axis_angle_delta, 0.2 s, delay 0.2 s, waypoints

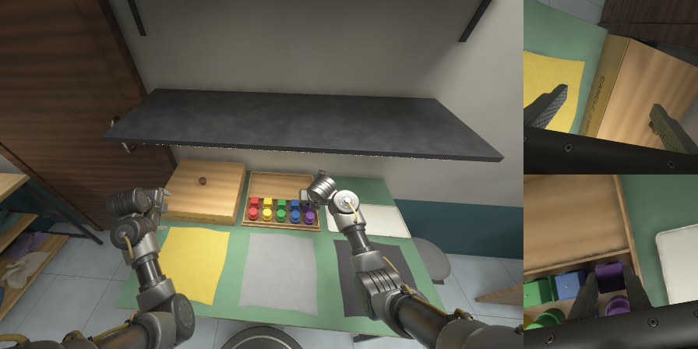R 619 -200 842, 41 -4 -91, -9 -100 1, 32. L 540 355 902, 48 0 -88, 88 0 48, 110. Base. Head 0 46. Camera 131 0 1515, 70 0 -72, 0 -100 0

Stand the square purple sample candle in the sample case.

right position: 0.0 0.0 -1.0; rotation: 0.70 -0.54 0.48 0.1; gripper: 2.8
left position: 0.1 0.0 0.0; rotation: 0.02 -1.00 0.04 0.3
base: 0.0 0.0 0.0
head: 0.0 0.1
